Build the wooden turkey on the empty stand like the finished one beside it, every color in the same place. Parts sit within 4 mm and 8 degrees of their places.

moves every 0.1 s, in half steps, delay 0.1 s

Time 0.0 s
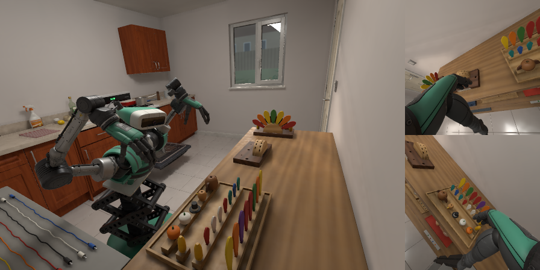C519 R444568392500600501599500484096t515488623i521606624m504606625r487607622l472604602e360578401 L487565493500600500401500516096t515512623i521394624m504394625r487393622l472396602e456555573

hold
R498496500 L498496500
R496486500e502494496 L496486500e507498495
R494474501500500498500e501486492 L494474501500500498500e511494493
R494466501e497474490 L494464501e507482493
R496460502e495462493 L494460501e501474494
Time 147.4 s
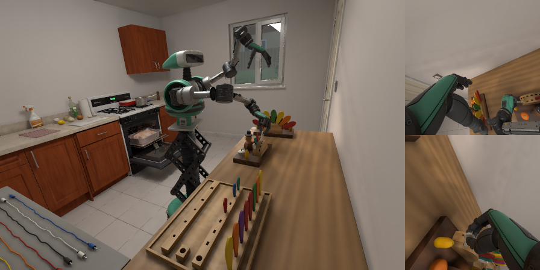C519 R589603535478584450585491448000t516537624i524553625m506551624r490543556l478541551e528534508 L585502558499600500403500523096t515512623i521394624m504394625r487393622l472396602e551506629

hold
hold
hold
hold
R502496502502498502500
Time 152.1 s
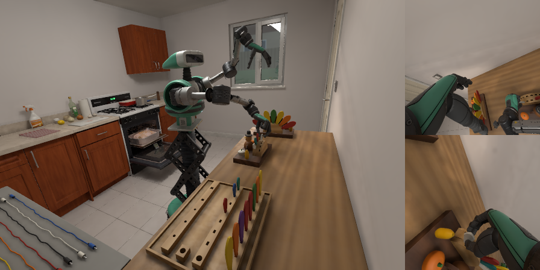C519 R587606532479586453592501461020t515528624i524563625m509563625r490542558l478541553e523535500 L585502557500600500403500523096t515512623i521394624m504394625r487393622l472396602e551506629

R518468528500500498500
R515462524r500500502l500500502
R499450494504500498500m499500500
R481440460509500495500r500500502l500500502
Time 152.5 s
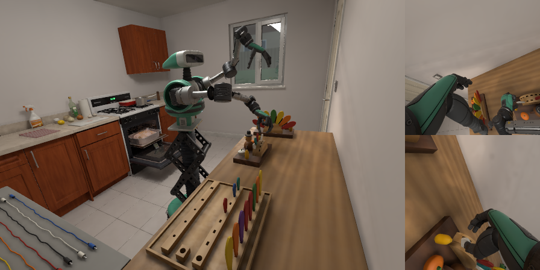C519 R590600536480586453592501461028t515525624i524568625m507569625r490541563l478539557e525532504 L585502557500600500403500523096t515512623i521394624m504394625r487393622l472396602e551506629

R463444428513502494500r500500502
R453454411513502494500l501500501e423476411
R448470404513502494500e408486408
R448480404515502492500e397498416
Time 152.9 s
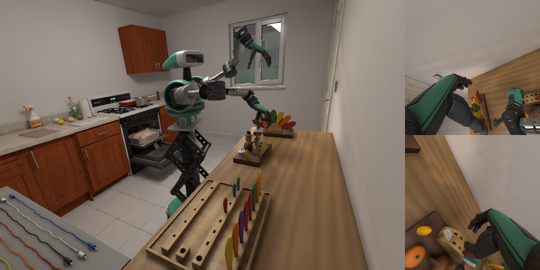C519 R584589524483590461592500461028t515525624i524568625m506569625r490541565l478539559e514527489 L585502557499600500403500523096t515512623i521394624m504394625r487393622l472396602e551506629

R448490404515504494500e390510423
R448494402515504494500e385514435
R448500400515502494500e381518448
R448500400515502492500
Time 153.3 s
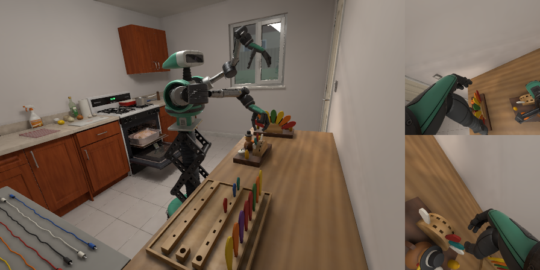C519 R573586504487595471591500459028t515525624i524568625m506569625r490541566l479539559e491528473 L585502557499600500403500523096t515512623i521394624m504394625r487393622l472396602e551506629

R448500402515502492500
R448498402515504492500
R448500402515502494500
R448500400515502494500
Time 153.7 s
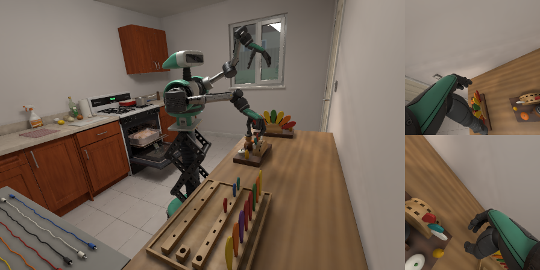C519 R563586483493598482591499458028t515525624i524568625m506569625r490541566l479539559e465533466 L585502557499600500403500523096t515512623i521394624m504394625r487393622l472396602e551506629

R448500400515502492500
R448500402515504492500
R448500402515502492500
R448500400515502492500e442522519
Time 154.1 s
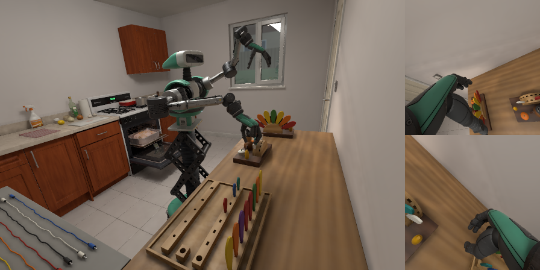C519 R552586462498600494590499456028t515525624i524568625m506569625r490541566l479539559e445538468 L585502557499600500403500523096t515512623i521394624m504394625r487393622l472396602e551506629

R448504400515502492500
R450512403515502492500
R450524405513502494500
R453536409513502494500
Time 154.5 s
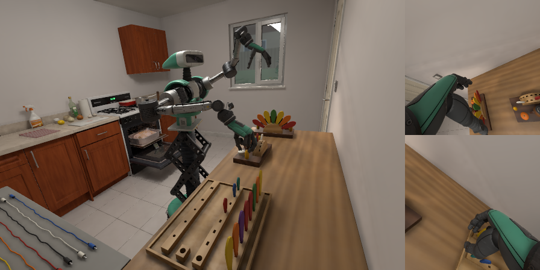C519 R541587442503600505589499455028t515525624i524568625m506569625r490541566l479539559e435542471 L585502557500600500403500523096t515512623i521394624m504394625r487393622l472396602e551506629

R458550418511502495500
R466560432509502495500e506510499
R476554455505502495500
R487540475504500498500
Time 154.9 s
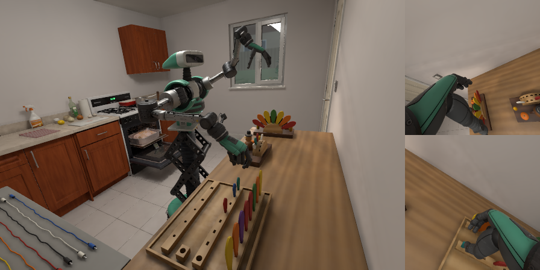C519 R532597424507599514588500453028t515525624i524568625m506569625r490541566l479539559e434543471 L585502557500600500403500523096t515512623i521394624m504394625r487393622l472396602e551506629

R495522491
hold
hold
hold
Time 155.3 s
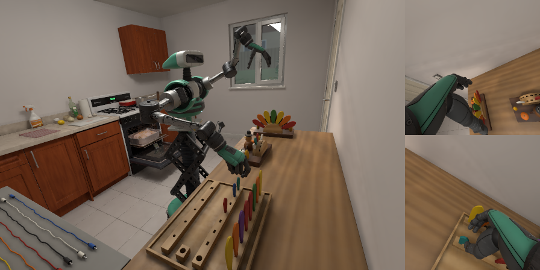C519 R531603421508598516588500453028t515525624i524568625m506569625r490541566l479539559e436543471 L585502557500600500403500523096t515512623i521394624m504394625r487393622l472396602e551506629

hold
hold
R502514502t500505500i500495500m500495500
R504526502498498500500
R502534502i500495500m500495500
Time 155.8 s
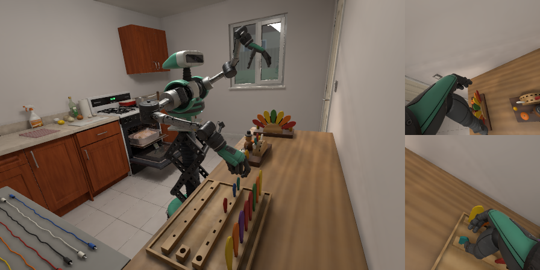C519 R531604421508598515588500453026t515526624i524567625m506568625r490541566l479539559e436543471 L585502557500600500403500523096t515512623i521394624m504394625r487393622l472396602e551506629

R502534500t500504500i500495500m500495500
R500530500498500498500i500495500m500495500
R500520500t500504500i500495500m500495500
Rt500504500i500494500m500495500
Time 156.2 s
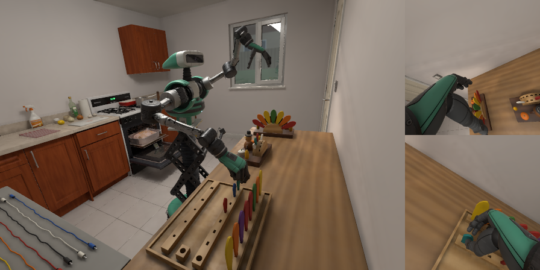C519 R531611421508599514589499454014t515532624i524560626m506561625r490541566l479539559e437543470 L585502557500600500403500523096t515512623i521394624m504394625r487393622l472396602e551506629

Rt499504500i500494500m500495500
Rt499504500i500494500m500495500
Rt500504500i500495500m500495500
Rt501504499i499497499m500498499
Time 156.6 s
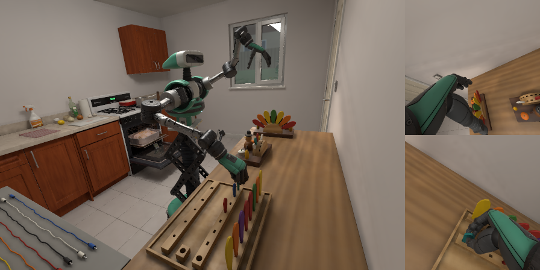C519 R531612421508599514589499454004t515536625i524554626m506555626r490541566l479539559e437543470 L585502557500600500403500523096t515512623i521394624m504394625r487393622l472396602e551506629

Rt502514495i498493497m500495497r500500498l500500498
Rt503524490i497490495m499491494r500500497
R500498502t503525489i497488494m499489494l501500497
R500482502t503525489i497486494m499488494r500500497
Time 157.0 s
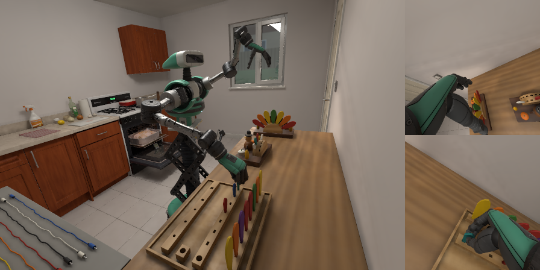C519 R531612421508599514589499454001t515537624i524553626m506554625r490541564l479539558e437543470 L585502557500600500403500523096t515512623i521394624m504394625r487393622l472396602e551506629

R500464500r500500497l501501498
R500446500l500500498
R500432504r500500497l500500498
R508420517498500502500
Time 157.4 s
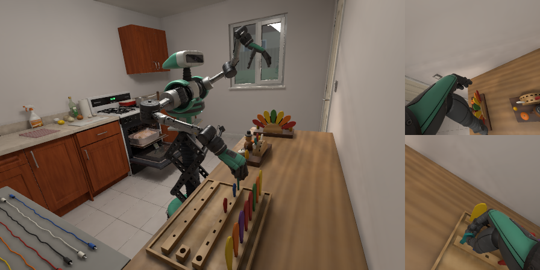C519 R531606421509599514589499454000t515538624i526552625m507554625r490541561l479540555e436543471 L585502557499600500403500523096t515512623i521394624m504394625r487393622l472396602e551506629

R516416534496500502500m498487493r500501497l500501498
R532430563495500505500e496502502
R543452585491502505500e500502500
R552468598489502505500r500501498l500501498e508498497
